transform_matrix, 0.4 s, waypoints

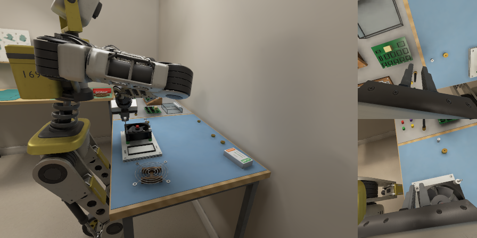R 196 77 100, -1 59 -81, 100 2 0, 12. L 369 351 151, 0 0 -100, -48 -88 0, 22. Base. Camera 190 -723 399, 32 88 -36, 94 -33 5
right matrix: -0.016 1.000 -0.006 0.196 0.809 0.017 0.588 0.077 0.588 0.004 -0.809 0.100; gripper: 0.012
left matrix: 0.876 -0.482 -0.002 0.369 -0.482 -0.876 -0.003 0.351 0.000 0.004 -1.000 0.151; gripper: 0.022
base: 0.000 0.000 0.000

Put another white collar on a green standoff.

right matrix: -0.016 1.000 -0.005 0.196 0.808 0.016 0.588 0.076 0.588 0.005 -0.809 0.083; gripper: 0.000
